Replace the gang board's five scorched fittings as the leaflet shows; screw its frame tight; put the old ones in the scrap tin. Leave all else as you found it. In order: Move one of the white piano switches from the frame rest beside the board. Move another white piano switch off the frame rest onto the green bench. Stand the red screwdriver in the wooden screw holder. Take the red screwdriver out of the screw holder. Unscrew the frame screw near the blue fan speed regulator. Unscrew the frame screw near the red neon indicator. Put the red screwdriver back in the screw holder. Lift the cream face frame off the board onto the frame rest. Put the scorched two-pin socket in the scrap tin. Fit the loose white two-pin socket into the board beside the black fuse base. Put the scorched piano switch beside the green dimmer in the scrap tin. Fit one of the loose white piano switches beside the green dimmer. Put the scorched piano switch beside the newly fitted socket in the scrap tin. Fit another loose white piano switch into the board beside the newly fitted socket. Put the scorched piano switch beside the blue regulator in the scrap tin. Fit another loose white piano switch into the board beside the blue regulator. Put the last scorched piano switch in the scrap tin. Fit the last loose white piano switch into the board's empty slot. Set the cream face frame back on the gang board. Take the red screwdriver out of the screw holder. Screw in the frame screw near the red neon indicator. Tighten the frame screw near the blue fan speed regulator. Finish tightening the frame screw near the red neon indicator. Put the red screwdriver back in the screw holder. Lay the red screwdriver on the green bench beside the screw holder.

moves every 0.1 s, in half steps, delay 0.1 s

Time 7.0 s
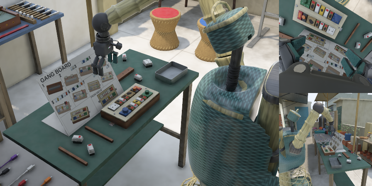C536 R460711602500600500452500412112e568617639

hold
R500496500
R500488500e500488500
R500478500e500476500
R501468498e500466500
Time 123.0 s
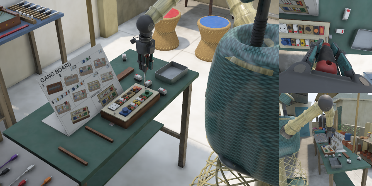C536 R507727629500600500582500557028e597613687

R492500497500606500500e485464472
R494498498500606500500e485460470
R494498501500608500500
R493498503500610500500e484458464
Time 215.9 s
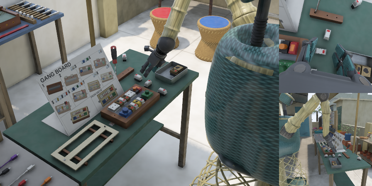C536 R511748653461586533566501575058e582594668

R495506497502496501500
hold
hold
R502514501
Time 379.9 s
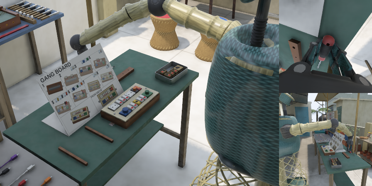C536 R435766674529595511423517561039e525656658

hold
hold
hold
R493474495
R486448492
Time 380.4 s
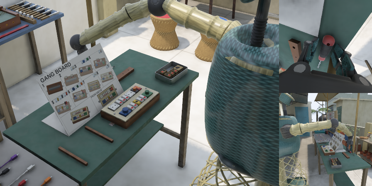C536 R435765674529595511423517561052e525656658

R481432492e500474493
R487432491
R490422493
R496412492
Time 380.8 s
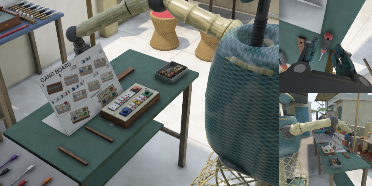C536 R431751672529595511423516561052e525650656

R498400489e515446496
R502396490e518446498
R502396494e518446495
R503396492e517446493
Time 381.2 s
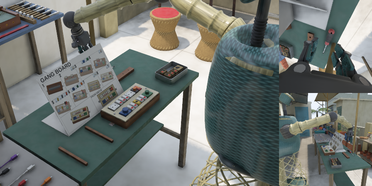C536 R431729671528595511422516561052e528638655

R504396491501498498500e519448491
R507396490502498501500e519448494
R516398494e533442499
R531404497498500503500e546440511
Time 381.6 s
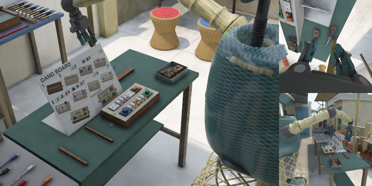C536 R432707669528595512422515560052e533626654

R549424503495498507500e565440529
R563444508494498508500e580444542
R572466512495498511500e591452552
R577482513495496511540e598462555
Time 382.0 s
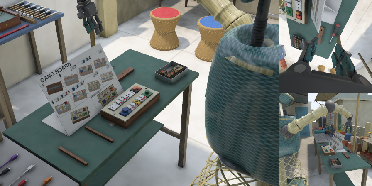C536 R444692670522597510420512559052e547613659

R588494511491494513540e611472561
R597500508490496515540e623478565
R603508507491496516540e630488565
R601514503491494516520e628500561
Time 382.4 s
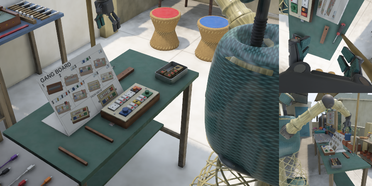C536 R463691672511599505417506556100e571606672

R586516499492494514500e611508551
R566512500492496511500e588512538
R534506500e549508520
R511504498
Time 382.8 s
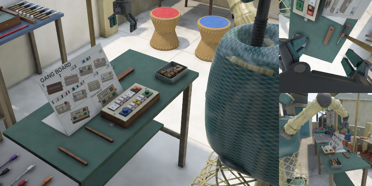C536 R481694672500600500415500552112e595606683

hold
hold
R500498500
hold
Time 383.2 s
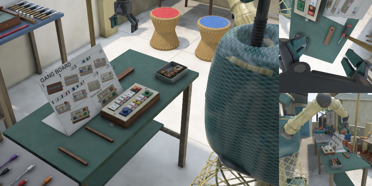C536 R481694672501600500415501552112e597607683

hold
hold
hold
hold
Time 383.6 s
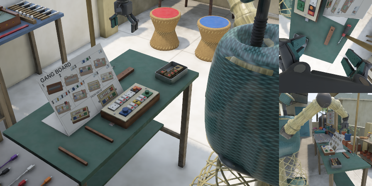C536 R481694672501600500415501552112e597607683

hold
hold
hold
hold
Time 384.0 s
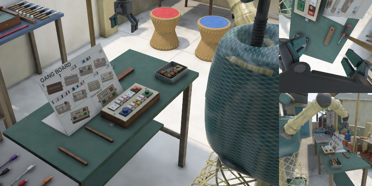C536 R481694672501600500415501552112e597607683

hold
hold
hold
hold
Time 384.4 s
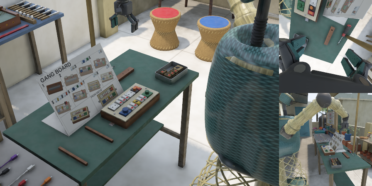C536 R481694672501600500415501552112e597607683

done
